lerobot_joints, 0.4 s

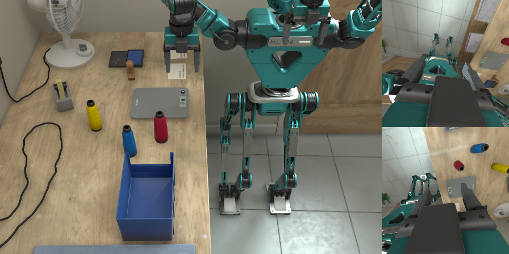R joints 5 130 18 98 -46 101 -162, 332 -378 319, 4 0 -100, 0 -100 0, 74. L joints 155 8 -102 81 -27 100 -108, 283 -19 380, 0 0 -100, 0 -100 0, 94. Torso joints 158. Camera 1315 -357 1075, -69 0 -72, 1 100 0
{"right_j1.pos": 5.1, "right_j2.pos": 130.3, "right_j3.pos": 17.9, "right_j4.pos": 98.2, "right_j5.pos": -46.2, "right_j6.pos": 100.8, "right_j7.pos": -161.9, "right_grip.pos": 78, "left_j1.pos": 154.6, "left_j2.pos": 8.3, "left_j3.pos": -102.0, "left_j4.pos": 80.9, "left_j5.pos": -27.0, "left_j6.pos": 100.3, "left_j7.pos": -108.5, "left_grip.pos": 100, "t1.pos": 157.6}

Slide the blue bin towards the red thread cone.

{"right_j1.pos": -11.4, "right_j2.pos": 129.5, "right_j3.pos": 23.0, "right_j4.pos": 91.9, "right_j5.pos": -53.0, "right_j6.pos": 88.2, "right_j7.pos": -164.1, "right_grip.pos": 60, "left_j1.pos": 154.6, "left_j2.pos": 8.3, "left_j3.pos": -102.0, "left_j4.pos": 81.0, "left_j5.pos": -27.0, "left_j6.pos": 100.2, "left_j7.pos": -108.5, "left_grip.pos": 100, "t1.pos": 158.1}
